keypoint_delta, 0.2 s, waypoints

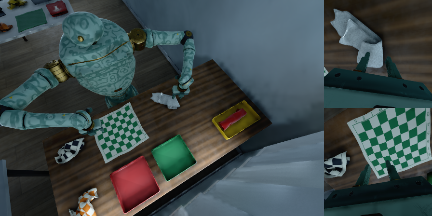R -389 856 240, 1 100 1, 94 -1 34, 44. L 106 939 519, -18 98 -3, 98 18 11, 46. Base. Camera 1005, 0 91 42, 100 0 0

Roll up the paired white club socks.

R500500500505500501496500498 L500504500500501499500501499 B500500500
